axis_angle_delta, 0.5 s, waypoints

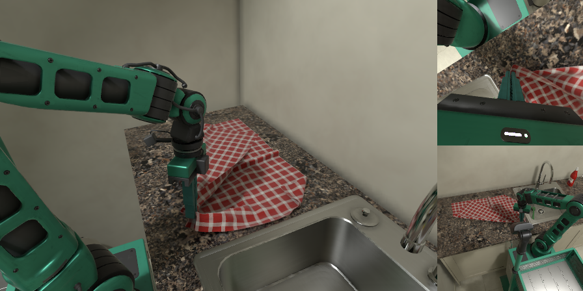R 492 47 970, -8 -9 -99, 59 80 -12, 3. Camera 396 -430 1444, 30 81 -51, 92 -38 -5

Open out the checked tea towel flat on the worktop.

position: -1.5 0.1 -3.4; rotation: -0.06 0.11 0.99 6.2; gripper: 0.0
